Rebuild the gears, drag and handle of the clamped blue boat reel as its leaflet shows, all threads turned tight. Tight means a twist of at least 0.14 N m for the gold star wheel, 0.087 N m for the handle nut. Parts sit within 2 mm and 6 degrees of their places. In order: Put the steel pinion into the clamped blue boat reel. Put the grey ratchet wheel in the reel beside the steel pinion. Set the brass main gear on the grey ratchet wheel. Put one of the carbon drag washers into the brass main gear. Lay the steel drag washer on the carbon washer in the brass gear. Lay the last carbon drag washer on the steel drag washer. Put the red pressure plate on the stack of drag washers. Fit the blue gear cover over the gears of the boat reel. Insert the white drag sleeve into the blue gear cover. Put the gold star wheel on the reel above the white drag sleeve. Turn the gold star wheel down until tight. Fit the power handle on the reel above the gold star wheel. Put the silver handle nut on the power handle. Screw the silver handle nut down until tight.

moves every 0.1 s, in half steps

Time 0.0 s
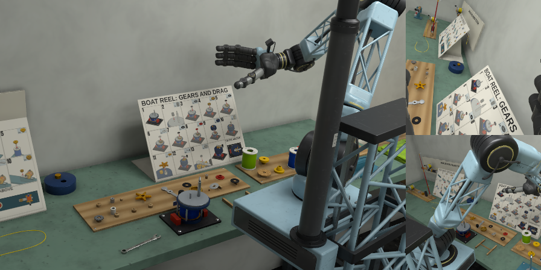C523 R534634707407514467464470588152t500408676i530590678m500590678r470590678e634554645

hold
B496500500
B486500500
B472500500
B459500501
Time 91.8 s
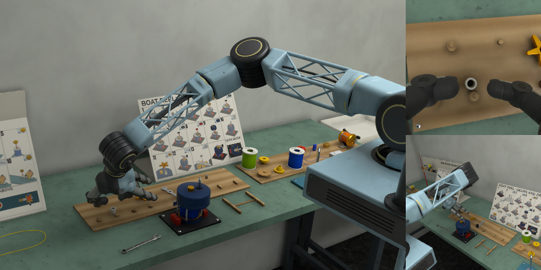C523 R446719616486586550590490542031t500472658i530625657m500526660r470624658e545605631

R500516500
R500514500
R501508501
hold
R501500499
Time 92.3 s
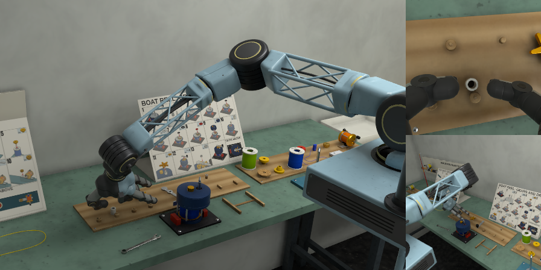C523 R446721616486585550590490542031t500472658i530625657m500526660r470624658e545607631

hold
R500500500
hold
R502506504
R502514507
R502520507
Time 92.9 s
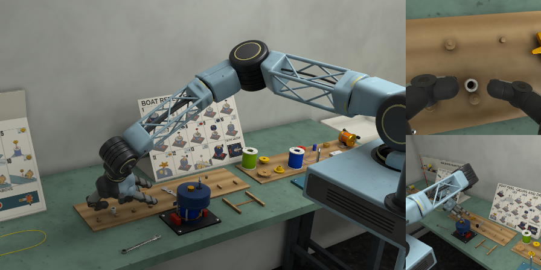C523 R446723616486586550590490542031t500472658i530625657m500526660r470624658e545608631

R502520504e501520501
R500518503
R500518500
R500512500t500504500m500497500
R501506499t500505500m500496500
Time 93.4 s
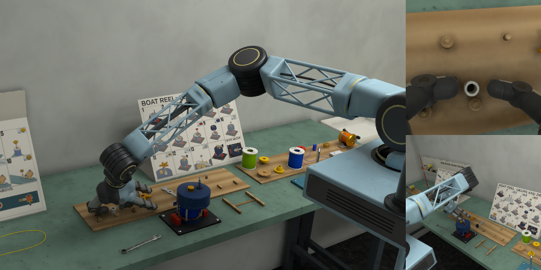C523 R446728617486586550590490542030t500472658i530625657m500525660r470624658e545612630

Rm500496500
Rt500504500m500496500
Rm500496500
Rt500503500m500496500
Rt500503500m500496501
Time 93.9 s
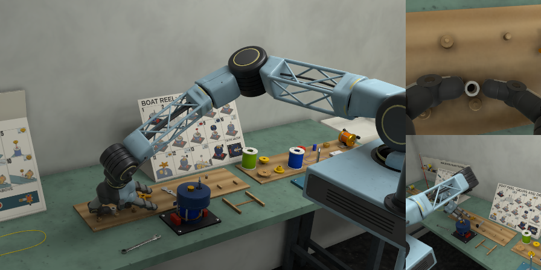C523 R446728617486586550590490542018t500478658i530625657m500519660r470624658e545612630

Rt500504500m500496501
Rt500504500m500495500
Rt500500499m500499499
Rt500501498i500497502m500496497r500499501
Ri500493506m500495497r500494505
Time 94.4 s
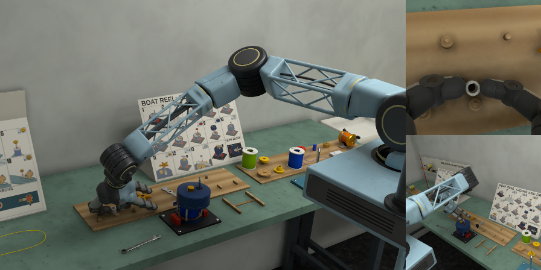C523 R446728617486586550590490542014t500479658i530624657m500517660r470624658e545612630

R500494500t500503499i500493506r500492507
R500484500i500492506r500491507
R501478501t500503499i500492506r500492506
R503478500i500492506
R506478500500496500500i500492505r500494504
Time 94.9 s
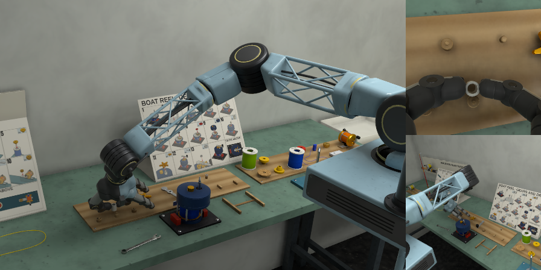C523 R446725617486586550590490542013t500480658i530614666m500516660r470613666e545609631

R510476501500492500500i500492505r500495503
R528472502500482500500
R550466502500468500500i500494503r500496502
R571456506500456500500i500495503r500496502e584438565
R587450507500446500500i500495502r500495503e607430572
